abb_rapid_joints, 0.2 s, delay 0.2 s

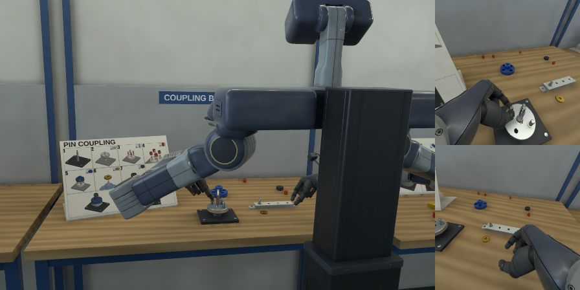R joints 77 66 -107 114 45 -40 70, 470 -166 77, 8 54 -84, 99 -15 0, 15, tips 15 26 125, 15 68 125, 6 43 74, -10 40 66, -21 40 59. L joints 57 59 -84 86 78 -48 28, 559 140 79, -10 -59 -80, -99 9 5, 0, tips 15 -36 124, 16 -55 125, 6 -45 64, -10 -42 57, -22 -41 52. Torso joints 603. Base. Camera -728 451 548, 95 -24 -20, -24 -97 3
T_ROB_R: MoveAbsJ [77.2,65.9,-106.8,113.8,44.5,-39.6,69.7], vmax, fine, tool0;
T_ROB_R: g_MoveTo 14.5;
T_ROB_R: Set_thumb [14.6,26.0,124.6];
T_ROB_R: Set_index [15.3,68.1,125.4];
T_ROB_R: Set_middle [6.0,43.0,74.1];
T_ROB_R: Set_ring [-9.7,40.2,65.8];
T_ROB_R: Set_little [-21.0,39.5,59.0];
T_ROB_L: MoveAbsJ [56.7,59.2,-84.4,85.7,77.7,-47.7,28.0], vmax, fine, tool0;
T_ROB_L: g_MoveTo 0.0;
T_ROB_L: Set_thumb [15.4,-36.4,123.8];
T_ROB_L: Set_index [16.1,-55.3,125.5];
T_ROB_L: Set_middle [6.2,-44.9,64.4];
T_ROB_L: Set_ring [-10.3,-41.5,57.4];
T_ROB_L: Set_little [-21.7,-40.9,52.3];
Set_torso [603.4];
Set_base [0.0,0.0,0.0];

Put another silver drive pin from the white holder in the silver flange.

T_ROB_R: g_MoveTo 14.3;
T_ROB_R: Set_thumb [14.7,26.1,124.6];
T_ROB_R: Set_index [14.9,68.2,125.2];
T_ROB_R: Set_middle [6.0,43.2,74.4];
T_ROB_R: Set_ring [-9.8,39.8,65.4];
T_ROB_R: Set_little [-20.7,39.5,59.0];
T_ROB_L: MoveAbsJ [56.9,58.5,-84.7,85.4,77.4,-47.2,27.4], vmax, fine, tool0;
T_ROB_L: Set_thumb [14.4,-42.4,122.8];
T_ROB_L: Set_index [17.0,-48.9,123.1];
T_ROB_L: Set_middle [6.2,-44.8,64.2];
T_ROB_L: Set_ring [-10.5,-41.7,57.1];
T_ROB_L: Set_little [-21.1,-40.1,53.0];
Set_base [-0.1,0.0,0.0];
